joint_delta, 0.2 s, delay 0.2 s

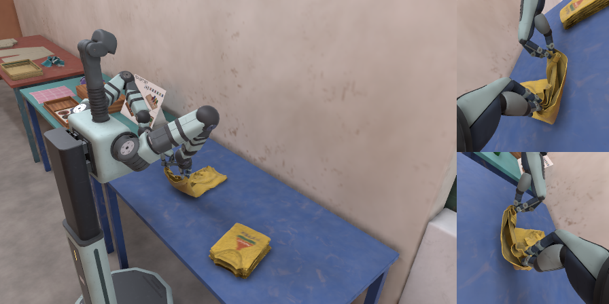R joints 127 31 20 140 0 29 -60, 356 -102 156, -4 6 -100, 73 68 1, 0, tips 13 31 105, 18 43 106, 1 44 105, -11 41 103. L joints 111 25 51 136 31 37 -36, 355 25 151, -5 -6 -100, -76 64 0, 0, tips 12 -37 105, 19 -43 106, 1 -42 104, -11 -38 102. Torso joints 807. Base. Camera -481 -1304 1151, 59 63 -51, 74 -68 2

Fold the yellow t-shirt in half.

R548448528372543324598500t507543472i496473484m503488493r501498499 L536525520376507316453500t508459472i495528484m503510495r500500500 B500500500
